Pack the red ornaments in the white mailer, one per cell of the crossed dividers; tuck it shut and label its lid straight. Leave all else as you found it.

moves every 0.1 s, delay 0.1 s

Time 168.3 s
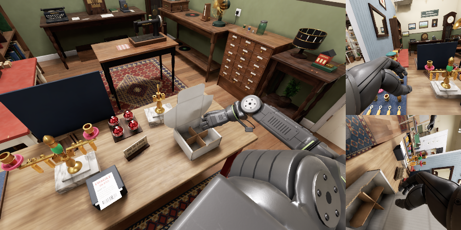C545 R537628361472583548409492460019t513523605i520555606m505555605r492534555l482533550e602591286 L365591247526574561578521441026t512480605i520442605m505441605r491466555l482467550e412588147 E457545

L507491493499493480500
L505493495500495486500
L504496497500497492500
hold
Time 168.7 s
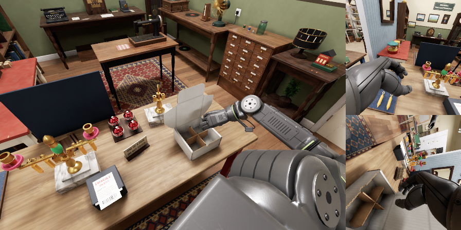C545 R537628361472583548409492460019t513523605i520555606m505555605r492534555l482533550e602591286 L368588245538567564585501448026t512480605i520442605m505441605r491466555l482467550e411585146 E457545

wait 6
L501501500
hold
hold
hold
hold
Rt500496501i499507501m499496497
Rt500484502i498518502m499485485
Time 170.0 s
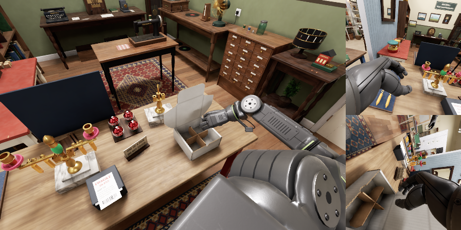C545 R537628361472583548409492460020t513523605i520556606m505554604r492534555l482533550e602591286 L369588245538567564585500448026t512480605i520442605m505441605r491466555l482467550e411585146 E457545

Rt500473500i497527500m499482470
Rt500472497i495526497m500488465
Rt500480496i495517496m501497477
Ri495508497m501499489
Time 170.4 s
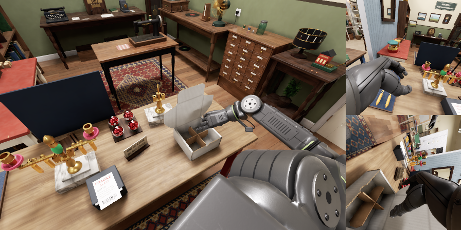C545 R537628361472583548409492460051t513496605i516584606m504536571r492534555l482533550e602591286 L369588245538567564585500448026t512480605i520442605m505441605r491466555l482467550e411585146 E457545

Rm501499495
Rm500500496
hold
B503501497
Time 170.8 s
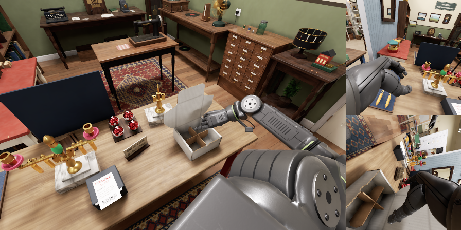C545 R537628361472583548409492460060t513489603i512589604m505536563r492534555l482533550e602591286 L369588245538567564585500448026t512480605i520442605m505441605r491466555l482467550e411585146 E457545

B513505487
B527510473
B541515459
B551519449
